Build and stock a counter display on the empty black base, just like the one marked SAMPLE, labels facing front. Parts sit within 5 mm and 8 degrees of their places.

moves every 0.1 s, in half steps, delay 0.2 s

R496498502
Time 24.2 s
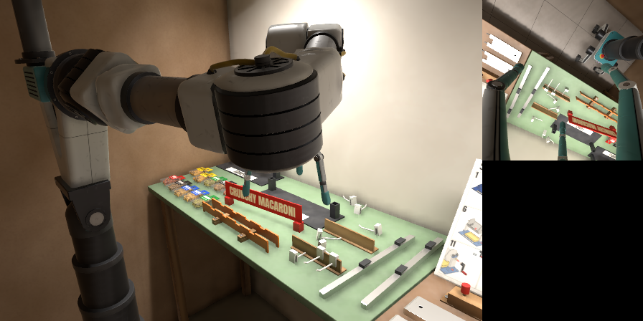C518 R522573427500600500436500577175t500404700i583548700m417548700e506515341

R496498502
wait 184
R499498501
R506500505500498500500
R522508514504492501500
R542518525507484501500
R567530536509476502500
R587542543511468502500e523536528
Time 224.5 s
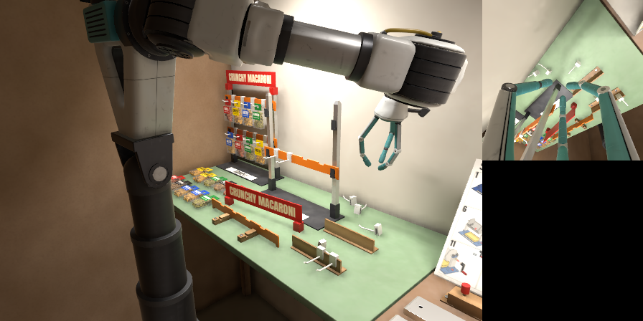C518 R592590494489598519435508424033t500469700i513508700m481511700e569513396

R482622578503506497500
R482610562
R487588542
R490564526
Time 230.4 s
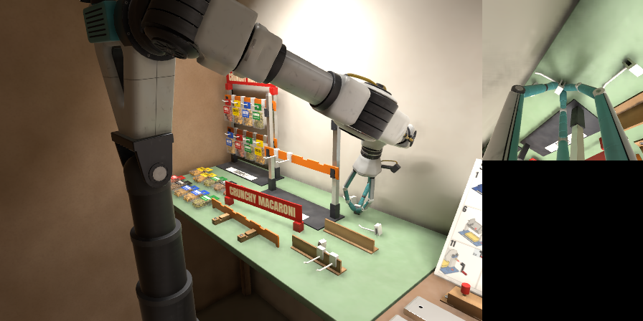C518 R587634516490597520431508428009t500483700i506505700m494505700e558534425

Ri497492498m502492498
Ri497491499m503491498
R497494500
R496478499
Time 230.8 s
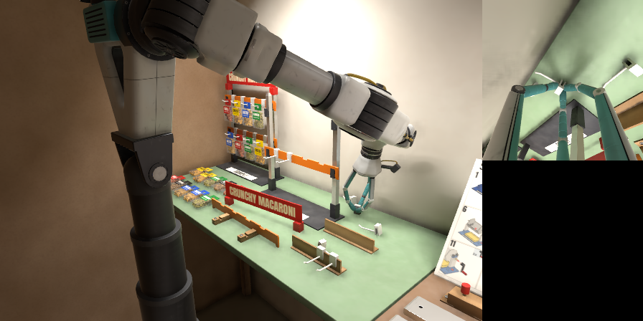C518 R587634516490597520431508428008t500483700i506504699m494504700e558534425

R498460496500498500500
R499448486500496500500
R501448474497492500500
R504452453497486500500
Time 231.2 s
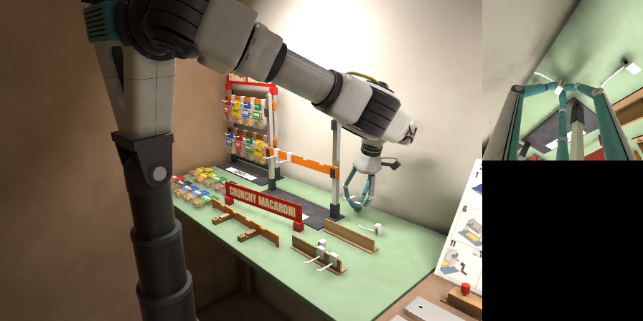C518 R588631516490597520431508428008t500483700i506503700m494503700e559533424

R507456432494478500500
R510452402494470500500
R506446379492464500500
R497436366492460500500
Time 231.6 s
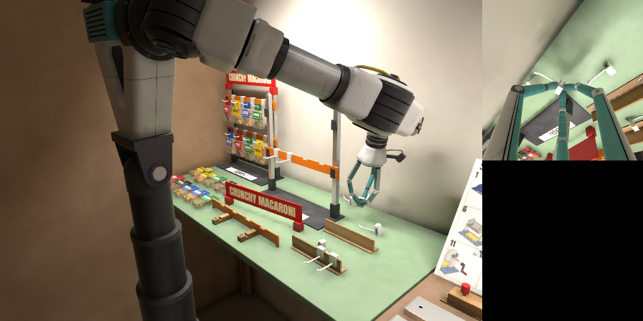C518 R589624508489598518437507422008t500483700i506503700m494503700e562529417

R484432362492460503500
R474436370492462503500
R469448379493462505500
R470466387493462505500
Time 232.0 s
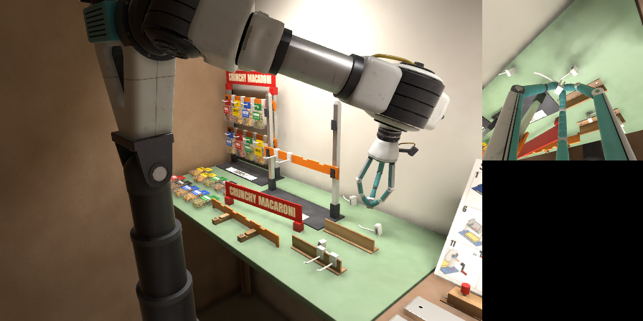C518 R588615487486598511455504411008t500483700i506503700m494503700e566523400

R470486390493462505500
R475508387493460507500
R478528384493458507500
R482542379492456509500
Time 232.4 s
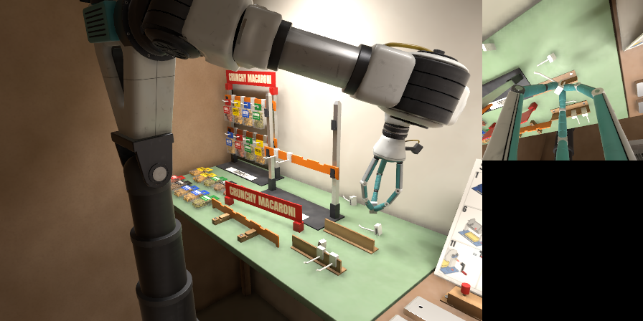C518 R584610468483598505474500403008t500483700i506503700m494503700e566518385

R481550381492456509500
R484548395493462507500
R485546414495470506500
R490548440497478503500
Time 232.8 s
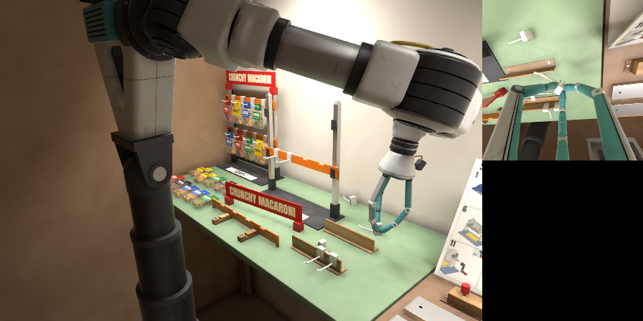C518 R581617449478598497497496400008t500483700i506503700m494503700e563517375

R492552458497484503500
R494548476
R495538488
R497524495
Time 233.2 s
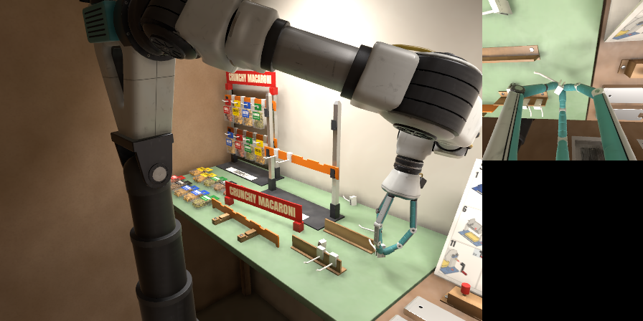C518 R580625439477597492510494401008t500483700i506503700m494503700e561518371

hold
R497502500501500499500
hold
hold
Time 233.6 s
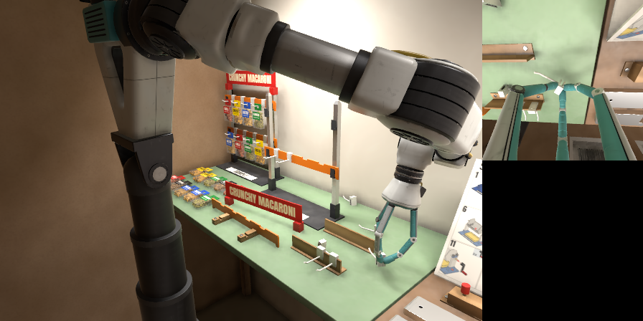C518 R580629438476597491511494401008t500483700i506503700m494503700e561520371

hold
R496508502498498496500
R497518503497496492500
R495526503495496490500
R496526502
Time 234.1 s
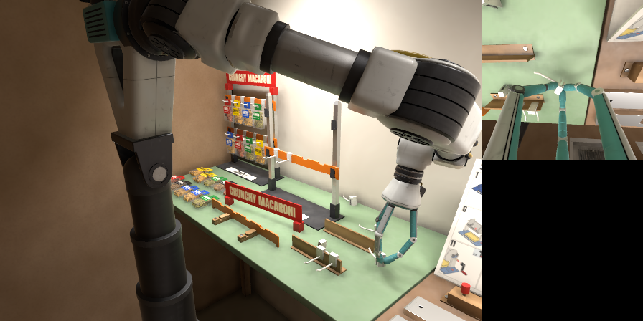C518 R580629438477597492511494401008t500483700i506503700m494503700e561520371

R497518500
hold
hold
hold
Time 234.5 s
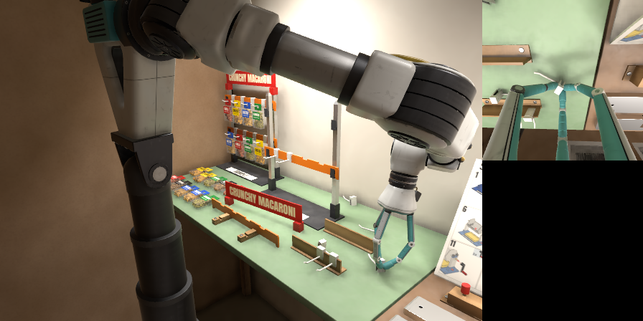C518 R580634438481598489512492401008t500483700i506503700m494503700e561522373

hold
Rt500497499i503502499m497502499
hold
Rt500497499i503502499m497502499
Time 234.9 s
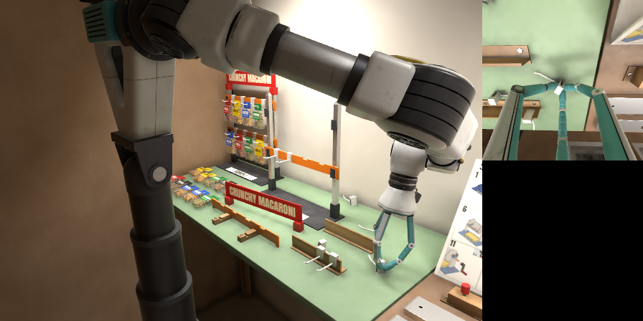C518 R580634438481598489512492401008t500482700i506503700m494503700e561522373

Rt500496499i505502500m495502500
Rt500494500i505503500m495503500
Rt500493501i505503501m495503501
Rt500493501i505503501m495503501
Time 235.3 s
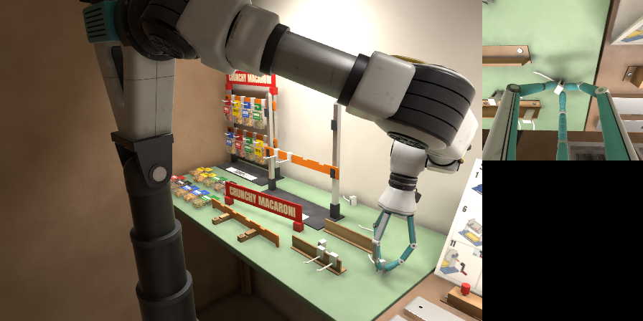C518 R580634438481598490512492401019t500477699i511506699m489506699e561522373

Ri504502500
hold
hold
hold
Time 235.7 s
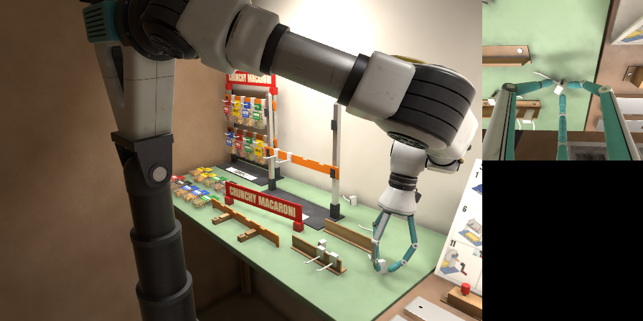C518 R580634438481598490512492401033t500469700i517510700m484509700e561522373

R499474499
R500448500
R503418500
R504400501499500499500
R499402504497498495500
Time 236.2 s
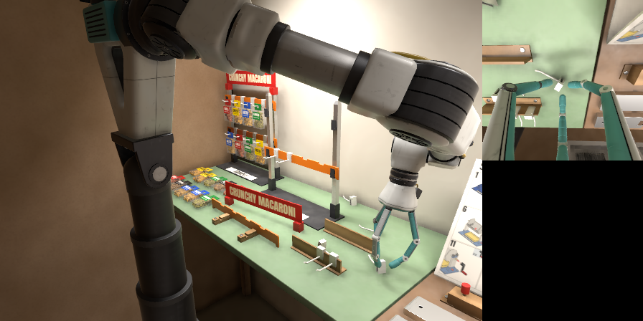C518 R580630438481598490512492401034t500469700i517510700m483510700e561521372

R495416506497498489500
R488442508496498483500
R486464509495498479500
R484488509493498478500
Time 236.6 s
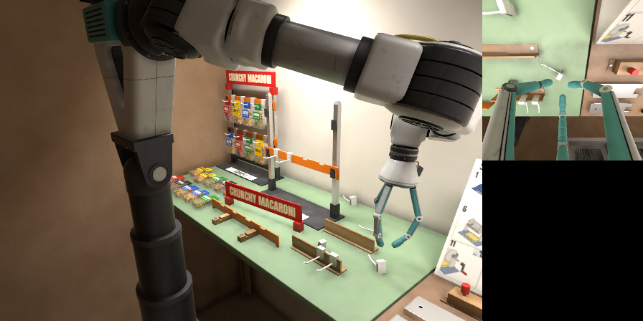C518 R581616438485598489513490401034t500469700i517510700m483510700e562515368

R484510509495498479500
R486536506495498482500
R490556502496498486500
R491560498498498490500
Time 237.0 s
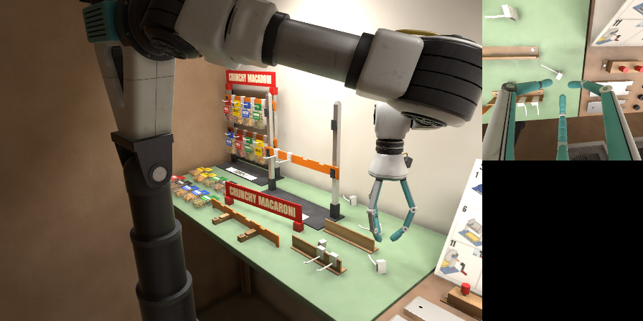C518 R580615439497599486512486402034t500469700i517510700m483510700e562513368

R496552496
R497532497
R497516497
hold
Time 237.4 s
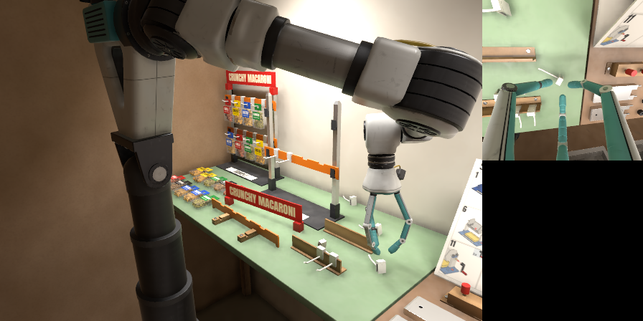C518 R579624439502599484512484402034t500469700i517510700m483510700e562516370

hold
hold
R499512499499498499500
R498526496
R500536494
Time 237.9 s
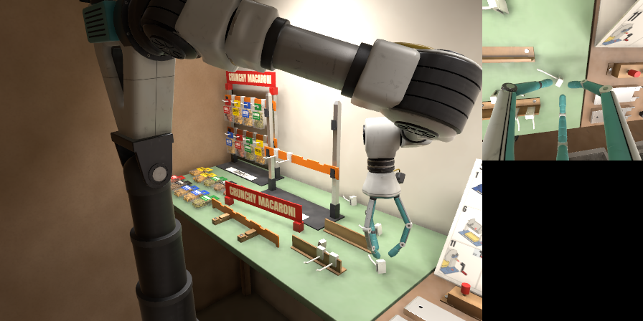C518 R579625439502599484512484402034t500469700i517510700m483510700e561517370

R500538494
R498534496
R497528497
R499518499500500500500
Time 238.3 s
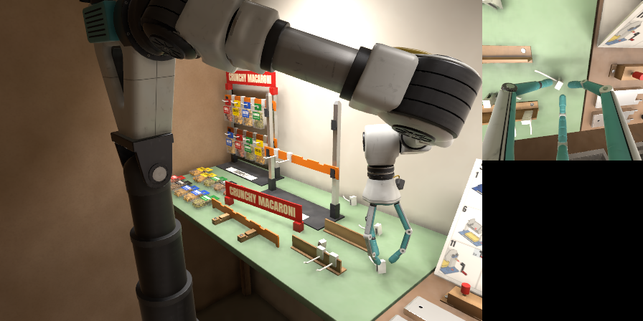C518 R580630438503599484513484402034t500469700i517510700m483510700e561519371

hold
R497502500
hold
hold
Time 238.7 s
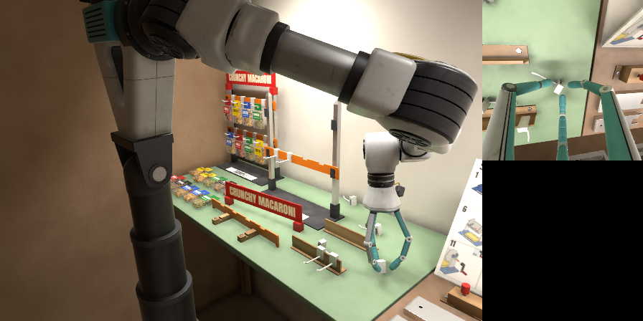C518 R580634438502599484513483402034t500469700i517510700m483510700e561521372

Ri497498501m503498501
hold
Ri497498501m504498501
Ri495497500m505497500
Ri495497500m506497499
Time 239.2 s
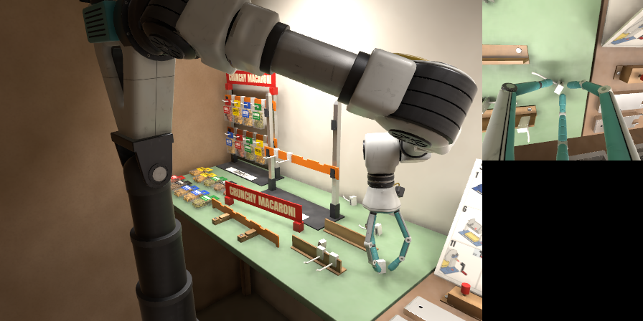C518 R580634438502599484513484402030t500469700i515508700m485508701e561521372

Ri494497499m506496499
Ri495497499
hold
hold
